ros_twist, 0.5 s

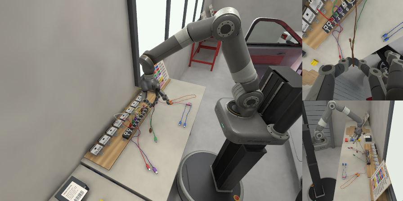R 558 -73 312, -9 20 -98, -91 -41 -1, 0, tips 0 -11 176, 30 100 174, 0 7 178, -30 100 173. Base. Camera 528 639 951, 4 -76 -65, -100 -4 -1

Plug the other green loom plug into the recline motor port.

twist: {linear: {x: 0.000, y: 0.000, z: 0.000}, angular: {x: 0.00, y: 0.00, z: 0.00}}
gripper: {position: 0.000}
thumb: {thumb_x: 0.000, thumb_y: 0.000, thumb_z: 0.000}
index: {index_x: 0.000, index_y: 0.000, index_z: 0.000}
middle: {middle_x: 0.000, middle_y: 0.000, middle_z: 0.000}
ring: {ring_x: 0.000, ring_y: 0.000, ring_z: 0.000}
cmd_vel: {linear: {x: 0.000, y: 0.000}, angular: {z: 0.000}}
